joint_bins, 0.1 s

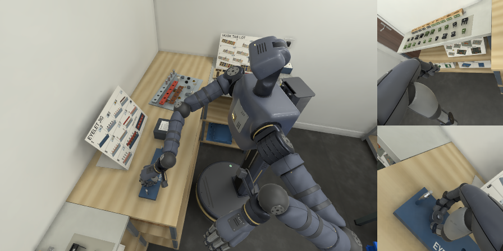R joints 64 -5 -83 69 26 -82 82, 577 121 44, 0 0 -100, 100 -10 0, 20, tips 15 28 124, 24 63 125, 6 63 125, -11 43 56, -22 42 51. L joints 127 111 -91 136 -98 94 -144, 328 442 316, 0 0 -100, -97 -26 0, 96, tips 15 12 123, 21 -106 124, 4 -106 125, -13 -107 122, -28 -104 102. Torso joints 699. Base. Camera 475 560 990, -13 -64 -76, -98 17 2

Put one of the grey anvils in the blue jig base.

131 128 123 128 132 130 131 14 128 128 128 128 128 128 128 128 128 128 128 128 128 128 128 128 128 128 128 128 128 128 255 128 128 128 128 128 128 128 128 128 128 128 128 128 128 128 128 128 128 128
